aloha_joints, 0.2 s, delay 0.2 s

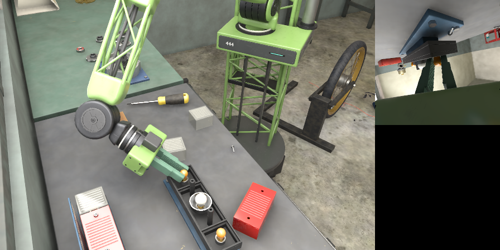R joints 5 57 84 62 76 38, 956 136 984, -12 87 -47, -99 -15 -2, 16. Torso joints 707. Base. Camera 1406 380 1566, -68 -36 -64, -47 88 0
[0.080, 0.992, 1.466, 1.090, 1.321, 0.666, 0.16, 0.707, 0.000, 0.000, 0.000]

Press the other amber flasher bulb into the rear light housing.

[0.080, 0.990, 1.468, 1.089, 1.321, 0.667, 0.07, 0.705, 0.000, 0.000, 0.000]
